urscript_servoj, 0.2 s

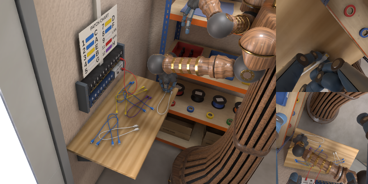R joints -73 103 58 137 -131 -112 -138, 355 -166 592, -19 15 -97, 43 90 5, 195, tips 0 -110 179, 109 0 179, 0 109 179, -109 0 179. L joints -7 72 -115 83 -105 63 5, 486 -217 22, -2 -2 -100, -3 -100 2, 0, tips 0 -21 148, 13 0 182, 0 24 105, -15 0 182. Torso joints 491. Base. Camera 266 1226 1254, 22 -72 -66, -94 -34 5
servoj([-1.2696, 1.7973, 1.0200, 2.3944, -2.2799, -1.9563, -2.4105]) # right
rq_move(0) # right
set_thumb([0.000, -0.110, 0.179]) # right
set_index([0.109, 0.000, 0.179]) # right
set_middle([0.000, 0.109, 0.179]) # right
set_ring([-0.109, 0.000, 0.179]) # right
servoj([-0.1138, 1.2609, -2.0027, 1.4468, -1.8396, 1.1050, 0.0866]) # left
rq_move(255) # left
set_thumb([0.000, -0.021, 0.148]) # left
set_index([0.013, 0.000, 0.182]) # left
set_middle([0.000, 0.024, 0.105]) # left
set_ring([-0.015, 0.000, 0.182]) # left
set_torso([0.491])
set_base([0.000, 0.000, 0.0000])

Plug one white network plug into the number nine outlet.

servoj([-1.2699, 1.7977, 1.0190, 2.3943, -2.2809, -1.9566, -2.4106]) # right
servoj([-0.1115, 1.2675, -2.0005, 1.4574, -1.8375, 1.1099, 0.0917]) # left
set_thumb([0.000, -0.026, 0.142]) # left
set_index([-0.002, 0.001, 0.174]) # left
set_middle([0.000, 0.025, 0.111]) # left
set_ring([-0.004, 0.001, 0.177]) # left
